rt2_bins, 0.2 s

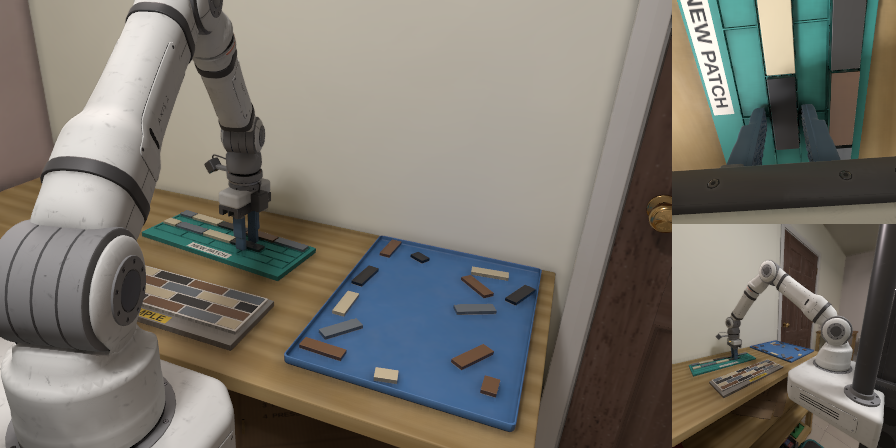R 626 162 28, 1 0 -100, 100 -10 1, 31. Base. Camera -263 -399 549, 84 34 -42, 39 -92 4

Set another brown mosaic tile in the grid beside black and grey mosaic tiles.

0 128 128 128 128 128 128 171 128 128 128
